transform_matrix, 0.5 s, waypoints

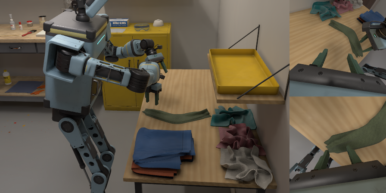R 368 61 876, 1 0 -100, 85 -53 0, 56. L 412 258 982, 45 -55 -70, -77 -64 1, 63. Base. Camera 518 -1549 1717, -11 89 -45, 99 10 -4
right matrix: 0.528 0.849 0.005 0.368 0.849 -0.528 0.004 0.061 0.006 0.002 -1.000 0.876; gripper: 0.056
left matrix: 0.455 -0.766 0.455 0.412 -0.534 -0.643 -0.549 0.258 0.713 0.007 -0.701 0.982; gripper: 0.063
base: 0.000 0.000 0.000

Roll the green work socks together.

right matrix: 0.530 0.848 0.006 0.371 0.848 -0.530 0.004 0.053 0.006 0.003 -1.000 0.820
left matrix: 0.455 -0.766 0.455 0.412 -0.534 -0.643 -0.549 0.258 0.713 0.007 -0.702 0.982
